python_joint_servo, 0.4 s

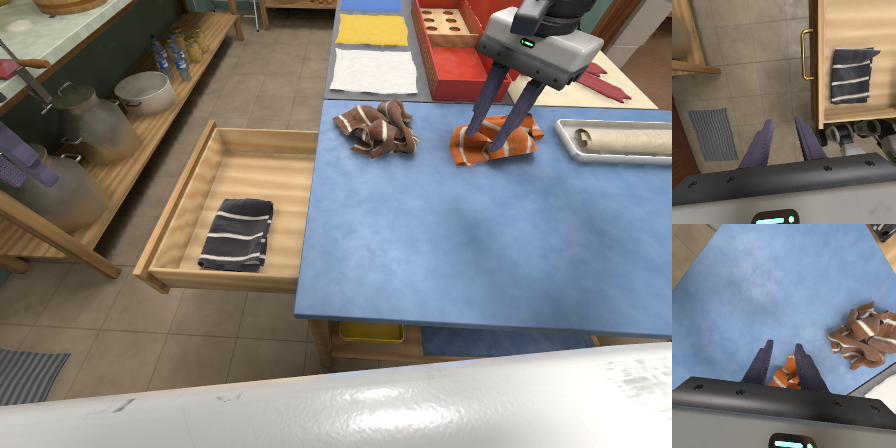R joints 94 49 -82 86 92 -102 -83, 513 -300 937, 0 0 -100, 86 51 0, 40. L joints 102 64 -94 80 94 -98 11, 490 450 927, -1 0 -100, -9 -100 0, 41. Torso joints 292. Base. Head -5 56. Camera 141 -6 1249, 56 -5 -83, -9 -100 0
right.servo_j([1.641, 0.857, -1.424, 1.502, 1.604, -1.772, -1.449])
right.gripper.move(0.040)
left.servo_j([1.775, 1.122, -1.640, 1.399, 1.637, -1.705, 0.194])
left.gripper.move(0.041)
torso.move(0.292)
base.move(0.000, 0.000, 0.000)
head.move(-0.087, 0.977)

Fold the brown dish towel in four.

right.servo_j([1.641, 0.852, -1.425, 1.500, 1.603, -1.774, -1.447])
left.servo_j([1.775, 1.128, -1.639, 1.404, 1.636, -1.703, 0.192])
base.move(0.000, 0.000, -0.112)
